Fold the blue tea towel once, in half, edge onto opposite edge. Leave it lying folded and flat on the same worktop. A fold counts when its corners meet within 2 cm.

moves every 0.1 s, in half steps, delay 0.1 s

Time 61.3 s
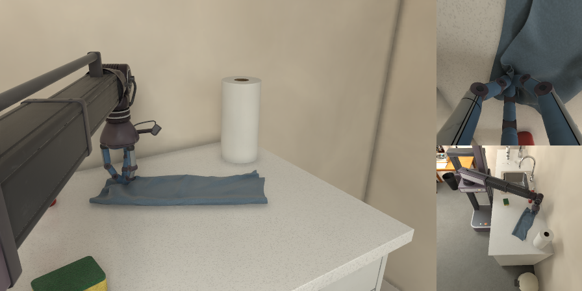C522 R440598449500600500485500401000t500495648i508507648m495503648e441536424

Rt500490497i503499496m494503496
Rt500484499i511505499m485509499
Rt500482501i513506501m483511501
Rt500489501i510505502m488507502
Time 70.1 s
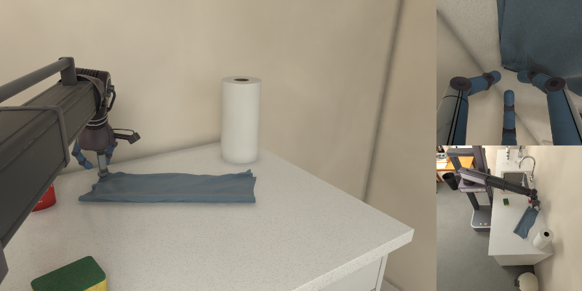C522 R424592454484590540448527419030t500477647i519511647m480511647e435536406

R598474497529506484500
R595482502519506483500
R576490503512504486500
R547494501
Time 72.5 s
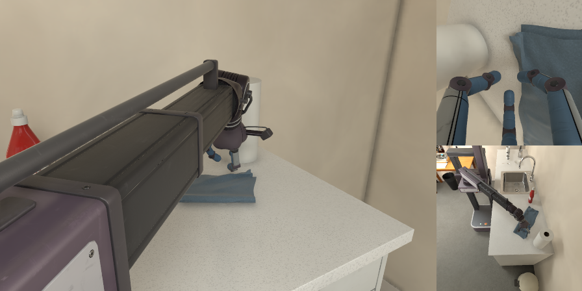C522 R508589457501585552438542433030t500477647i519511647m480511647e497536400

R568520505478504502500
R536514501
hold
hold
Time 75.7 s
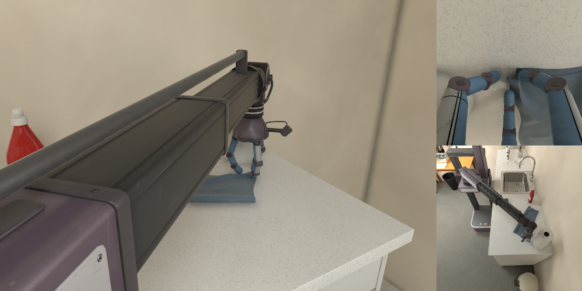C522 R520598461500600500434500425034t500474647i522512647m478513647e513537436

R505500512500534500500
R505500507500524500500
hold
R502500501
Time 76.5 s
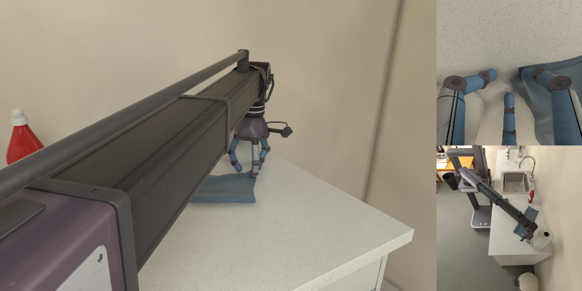C522 R521598462500600500421500438042t500471647i525514647m475514647e514537438

hold
R500502500
R500504500
hold
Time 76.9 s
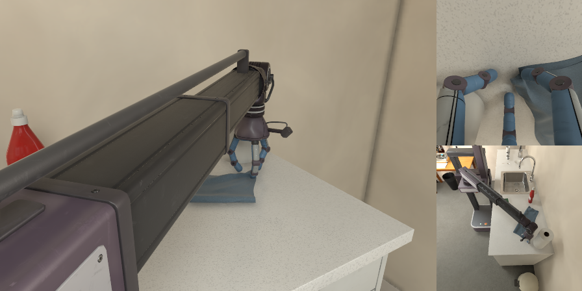C522 R521598462500600500421500438042t500471647i525514647m475514647e514537438

hold
hold
R500500500t500502500i499500500m502499500
R501500498t500505500i496498500m505497500
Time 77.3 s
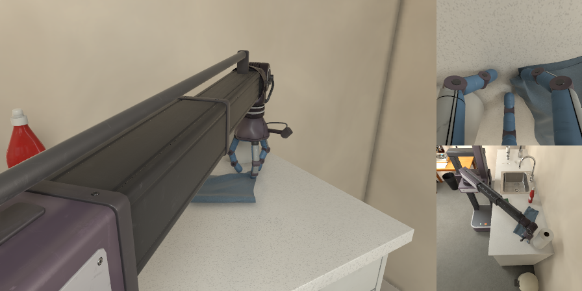C522 R521599462500600500421500438041t500471647i525514646m475514647e514537438

R500500496
R502500492t500505500m505497500
R500500491t500505500i497498501m505497500
R501500489t500505500i497499501m505497500
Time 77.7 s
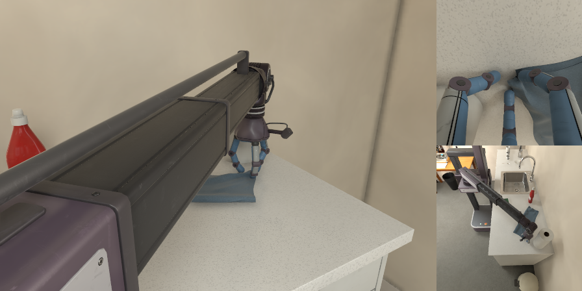C522 R521599461500600500421500438030t500477647i521512646m480511647e514537438

R501500489t500505500i497499501m505497500
R501500489t500505500i497499501m505497500
R501500489t500505500i497499501m505497500
R500500488t500505500i497499501m505497500
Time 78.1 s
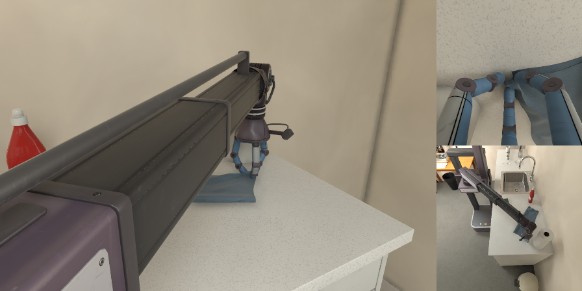C522 R521599460500600500421500438017t500484647i516508646m486508647e514537436

R500500488t500505500i497499501m505497500
R501500489t500505500i497499501m505497500
Rt500505500i497499501m505497500
Rt500505500i497499501m506497499
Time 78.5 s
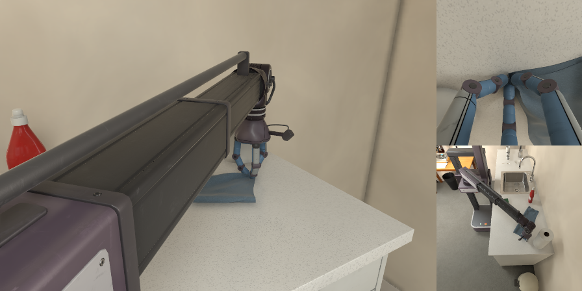C522 R521599458500600500421500438006t500489647i511506646m491505647e513537434

Rt500506499i496498500m507497499
Rt500503499i496498500m503499499
R501502498t500509495i493496496m510495494
Rt500521488i478488485m525487482
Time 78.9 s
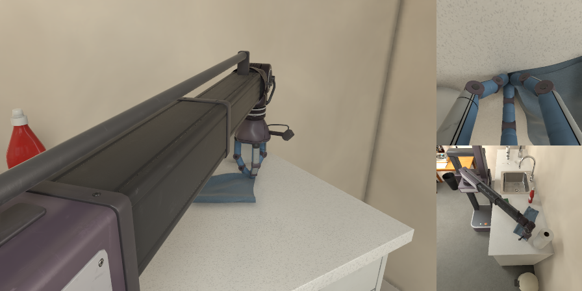C522 R521598458500600500421500438004t500490648i509505647m492504648e514537434

Rt500531479i468482471m536480467
Rt500533476i465480467m539479462
R503500499504500500500
R503500499512500500500
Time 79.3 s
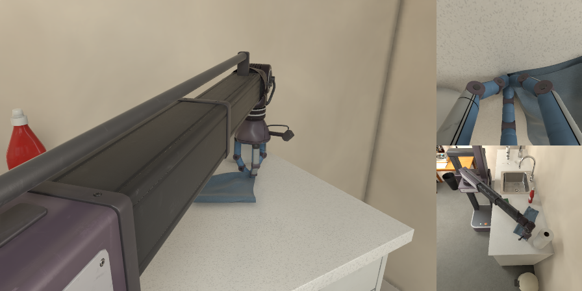C522 R521599458500600500421500438000t500493647i507503645m492502647e513537434

R502498496522500498500
R501494494530500498500
R500490491537500500500
R501484489539500499500
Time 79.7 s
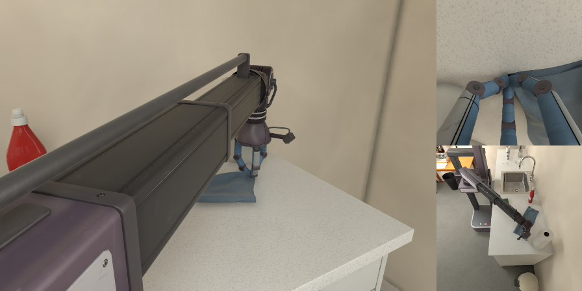C522 R521598458500599512422508439000t500493647i507502645m492502647e513537428

R501480487542500498500
R499474486542500498500
R499474486539500499500
R500476488530500498500
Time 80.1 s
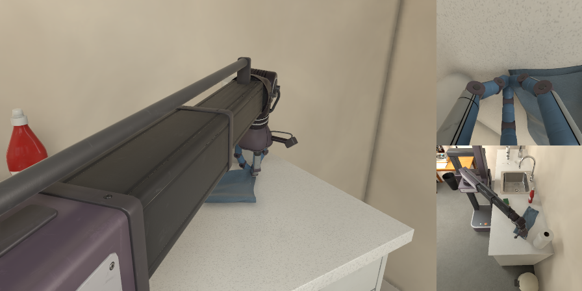C522 R521595456501594534422522442000t500493647i507502645m492502647e512537414

R500482491521500500500i467483469
hold
hold
hold
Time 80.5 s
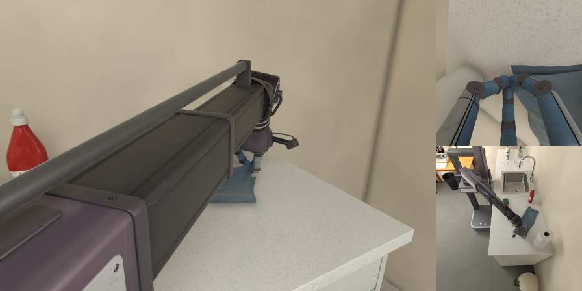C522 R521592455501590544422528445000t500493647i507502645m492502647e512537405

hold
R501490498510500499500
R501480494519500499500
R503470479530500500500
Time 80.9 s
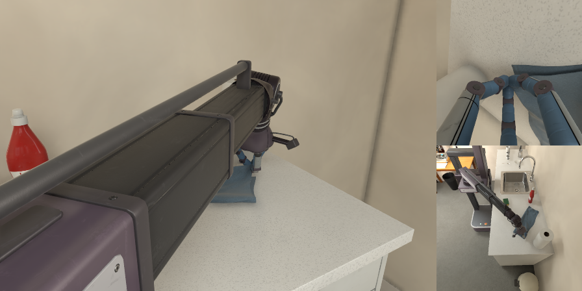C522 R521592455501588547422530445000t500493647i507502645m492502647e512537404

R505466466530500500500
R508488473512500500500
R510516490487500499500
R510536510465500501500
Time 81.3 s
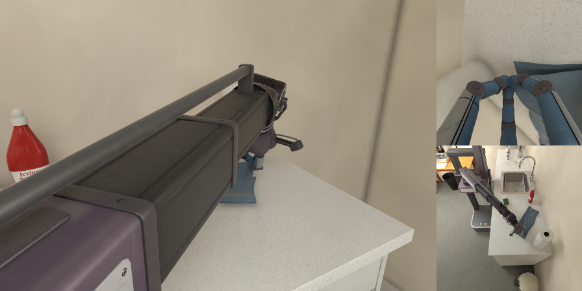C522 R522588451502582557422536449000t500493647i507502645m492502647e512537393

R510544519453500502500
R507540520451500503500
R504534518452500501500
R503526515459502500500
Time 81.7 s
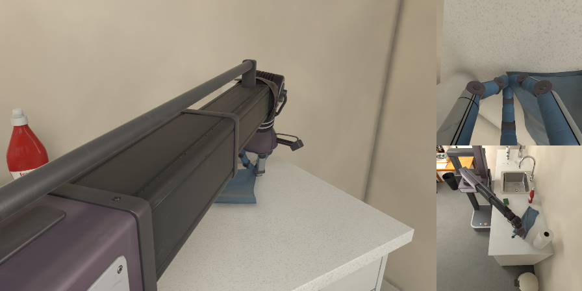C522 R523595453501593536422523442000t500493647i507502645m492502647e514537406

R501518510468502501500
hold
R502504501491500500500
hold
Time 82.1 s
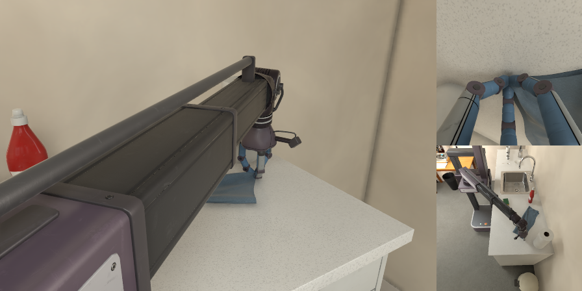C522 R523598455501598520421513440000t500493647i507502645m492502647e515537418

hold
hold
R500500504
R501500507
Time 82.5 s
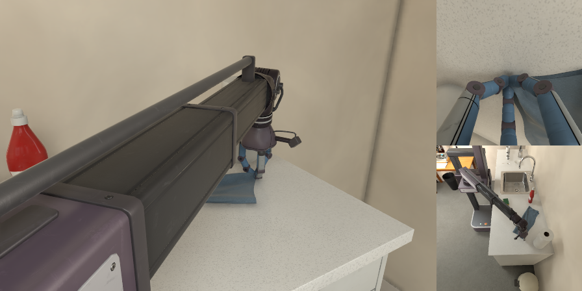C522 R524598454501598519421512440000t500493647i507502645m492502647e515537419

R501500507
hold
hold
hold
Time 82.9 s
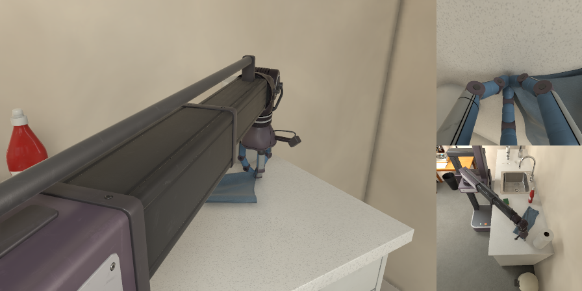C522 R524598455501598519421512440000t500493647i507502645m492502647e515537420

Ri468483470m538480463
Rt500521484i476488480m529486475
Rt500501495i496499495m507498492
Rt500487499i511508502m490508499
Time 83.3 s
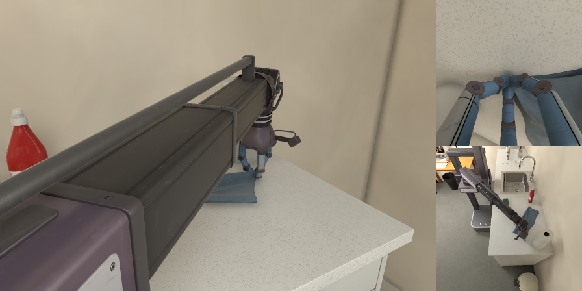C522 R524598455501598519421512440000t500492646i507502644m492502647e515537420

Rt500484500i514510503m488510500
Rt500484502i515511504m488511501
Rt500494501i507505501m494505501
Rt500500501i502501501m498501501
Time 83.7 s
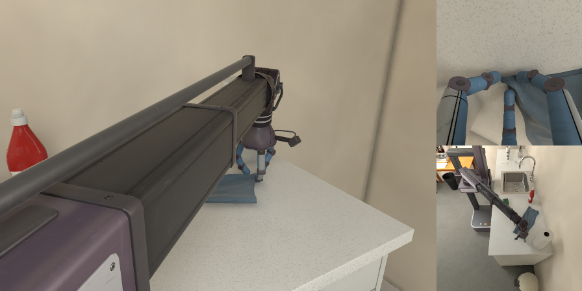C522 R524598456501598519421512440031t500476646i520512646m480512646e515537420

Rm501499501
hold
hold
hold
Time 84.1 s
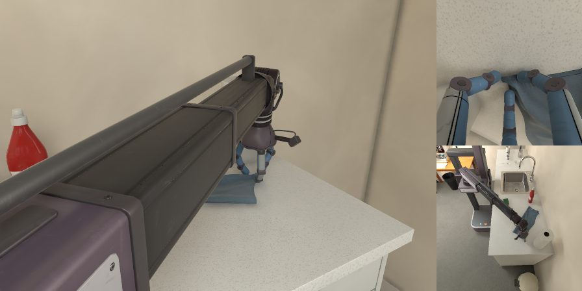C522 R524598455501598519421512440030t500477647i519511647m480512647e515537420

hold
R500498500
R500494500
hold
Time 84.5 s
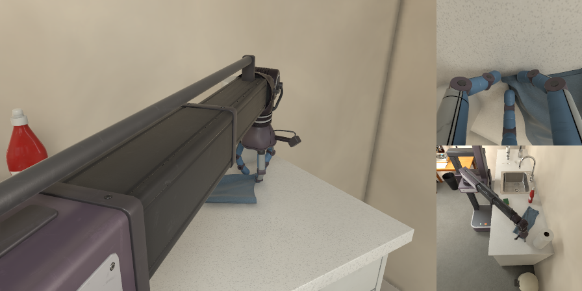C522 R524598455501598519421512440030t500477647i520511647m480512647e515537420

hold
hold
hold
R500496500508500502500
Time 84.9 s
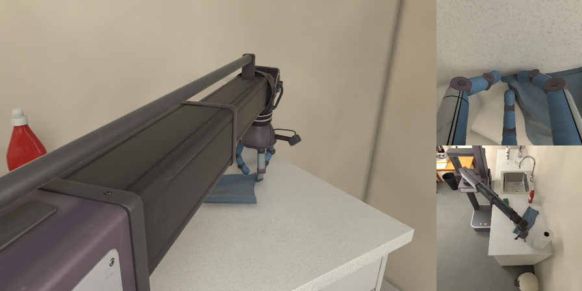C522 R524597455501598519421512440030t500477647i520512647m480512647e515537420

R501490498519500503500
R500482496531498510500
R497474494537498516500
R488468493540496522500
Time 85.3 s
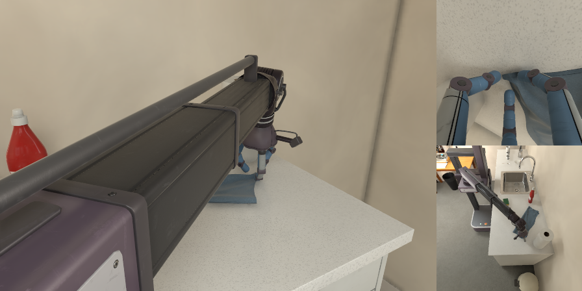C522 R523595456498596529421516441030t500477647i520512647m480512647e516537416

R471462495539494524500
R436462499535488528500
R405466503527484526500
R375476507518482517500
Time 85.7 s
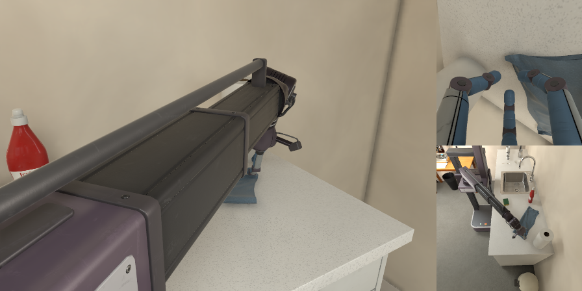C522 R517590455484586548421518441030t500477647i520512647m480512647e518536404

R360486510513482505500
R350492511509480496500
R347496512509480491500
R347498512508480489500
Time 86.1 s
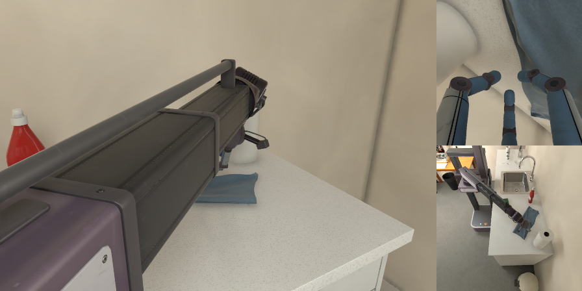C522 R495587457476582552427520434030t500477647i520512647m480512647e505536401

R347498512507480488500
R348498510507480488500
R349498509506482489500
R349502506503484490500
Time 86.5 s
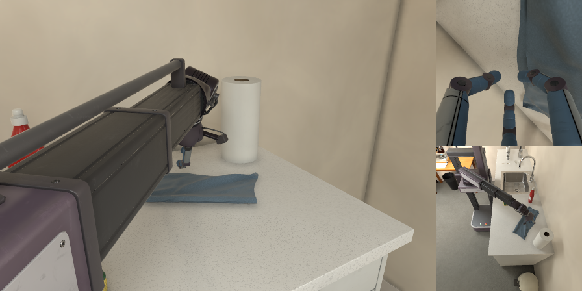C522 R470587459476582552437527428030t500477647i520512647m480512647e483536403

R348504503500486491500
R349514501492488489500
R355520498486490488500
R378522497483494489500
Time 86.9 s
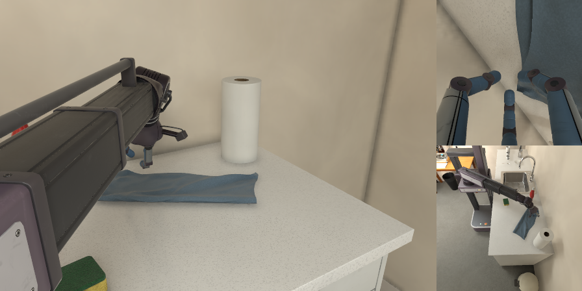C522 R446588460477584549444530423030t500477647i520512647m480512647e462536404

R409520496485496490500
R446514498489498494500
hold
R491502500
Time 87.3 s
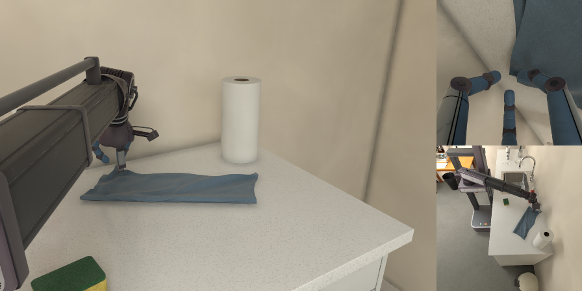C522 R432591459480588542447527419030t500477647i520512647m480512647e445537408

hold
hold
R499506502492504502500
R500512504482508504500
